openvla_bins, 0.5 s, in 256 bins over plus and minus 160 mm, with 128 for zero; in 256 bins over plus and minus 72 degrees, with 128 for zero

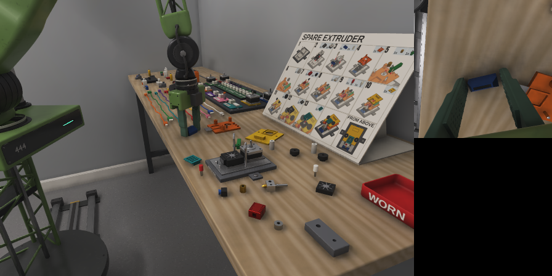R -50 -18 868, 7 92 38, 62 -34 71, 48. Base. Camera 317, -7 -92 -38

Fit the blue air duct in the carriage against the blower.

128 128 128 128 128 128 87 128 128 128
